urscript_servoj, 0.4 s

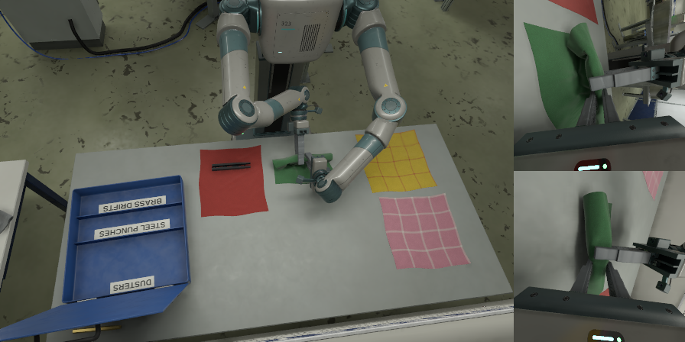R joints 89 7 -123 134 30 -102 45, 514 -22 928, 74 -1 -67, 67 0 74, 33. L joints 82 5 -108 57 135 -105 -39, 505 15 929, -81 0 -58, -58 0 81, 14. Torso joints 754. Base. Camera 1103 -310 2045, -45 9 -89, 12 99 4
servoj([1.5572, 0.1288, -2.1512, 2.3351, 0.5320, -1.7777, 0.7938]) # right
rq_move(190) # right
servoj([1.4226, 0.0932, -1.8797, 1.0017, 2.3551, -1.8320, -0.6867]) # left
rq_move(227) # left
set_torso([0.754])
set_base([0.000, 0.000, 0.0000])

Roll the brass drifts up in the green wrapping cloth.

servoj([1.5610, 0.1304, -2.1504, 2.3353, 0.5369, -1.7720, 0.7915]) # right
rq_move(196) # right
servoj([1.4235, 0.0952, -1.8785, 1.0068, 2.3565, -1.8313, -0.6846]) # left
rq_move(238) # left
